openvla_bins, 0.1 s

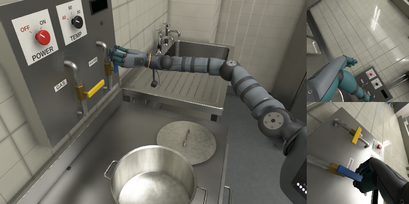R -166 -193 916, -82 -39 42, -55 30 -78, 9, tips 13 32 124, 22 55 125, 4 57 125, -12 65 122, -28 55 109. L 253 75 252, -53 -63 57, 84 -30 45, 96, tips 15 12 123, 21 -106 124, 4 -106 125, -13 -107 122, -28 -104 102. Camera 794, 0 -81 -59

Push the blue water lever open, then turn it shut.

130 126 133 114 124 132 0 128 128 128 128 128 128 128 128 128 128 128 128 128 128 128 128 127 129 128 128 128 255 128 128 128 128 128 128 128 128 128 128 128 128 128 128 128
